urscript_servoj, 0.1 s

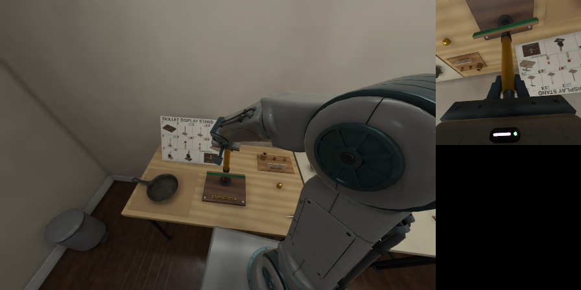R joints -29 6 10 125 -41 31 72, 460 222 305, 50 -2 -87, 3 100 0, 28. Torso joints 582. Base. Camera 3 168 792, 68 15 -71, 22 -98 0
servoj([-0.4994, 0.1134, 0.1740, 2.1857, -0.7138, 0.5457, 1.2653])
rq_move(190)
set_torso([0.582])
set_base([0.000, 0.000, 0.0000])

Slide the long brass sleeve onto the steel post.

servoj([-0.4992, 0.1149, 0.1745, 2.1855, -0.7105, 0.5462, 1.2617])
rq_move(213)
